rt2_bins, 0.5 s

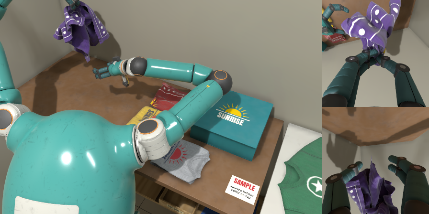R 492 53 172, 44 79 -43, -87 49 1, 59, tips 0 -39 145, 12 38 147, -12 38 146. L 541 154 425, 43 -16 -89, 56 82 12, 0, tips 0 10 146, 12 -3 147, -12 -3 147. Base. Camera -488 -357 897, 73 12 -68, 16 -99 0

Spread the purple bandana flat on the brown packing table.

0 129 129 128 129 128 128 135 128 128 128 128 128 128 128 128 128 128 128 129 127 128 130 255 128 128 128 128 128 128 128 128 128 128 128 128
